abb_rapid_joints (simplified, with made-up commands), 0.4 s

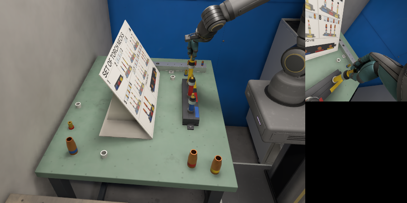R joints 46 1 47 120 -44 58 100, 420 -90 172, 0 1 -100, 25 -97 -1, 7, tips 13 30 104, 20 50 106, 5 50 105. Torso joints 567. Base. Camera 515 743 627, 6 -76 -64, -100 -8 0
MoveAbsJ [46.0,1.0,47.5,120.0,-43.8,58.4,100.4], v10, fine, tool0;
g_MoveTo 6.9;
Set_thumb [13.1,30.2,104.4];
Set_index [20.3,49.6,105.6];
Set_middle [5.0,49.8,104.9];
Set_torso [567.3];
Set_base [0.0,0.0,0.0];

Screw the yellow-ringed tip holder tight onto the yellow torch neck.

MoveAbsJ [36.7,24.9,45.6,97.3,-42.7,95.1,142.9], v300, fine, tool0;
g_MoveTo 0.0;
Set_thumb [14.5,41.5,100.7];
Set_index [18.8,43.3,103.5];
Set_middle [4.7,45.1,103.3];
Set_torso [568.3];
Set_base [-0.1,-0.1,0.0];
